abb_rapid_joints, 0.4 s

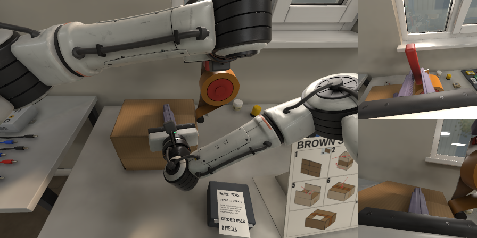R joints 89 6 -124 103 -5 -86 -57, 588 41 216, 98 18 -10, 18 -98 0, 0. L joints 98 1 -80 93 38 -96 -92, 582 -78 400, 87 -4 -49, 1 -100 9, 23. Torso joints 379. Base. Head 0 43. Camera 151 -1 574, 73 0 -68, 0 -100 0
T_ROB_R: MoveAbsJ [89.2,5.7,-124.1,102.6,-4.9,-86.3,-56.9], vmax, fine, tool0;
T_ROB_R: g_MoveTo 0.0;
T_ROB_L: MoveAbsJ [98.3,1.2,-79.6,93.0,37.9,-95.5,-92.2], vmax, fine, tool0;
T_ROB_L: g_MoveTo 22.8;
Set_torso [379.0];
Set_base [0.0,0.0,0.0];
Set_head [-0.1,42.9];

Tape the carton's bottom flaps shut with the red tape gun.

T_ROB_R: MoveAbsJ [88.8,5.7,-124.2,102.4,-3.5,-84.9,-57.2], vmax, fine, tool0;
T_ROB_L: MoveAbsJ [98.3,5.2,-77.1,96.2,38.8,-95.2,-91.8], vmax, fine, tool0;
T_ROB_L: g_MoveTo 0.0;
Set_base [-0.1,0.0,0.0];
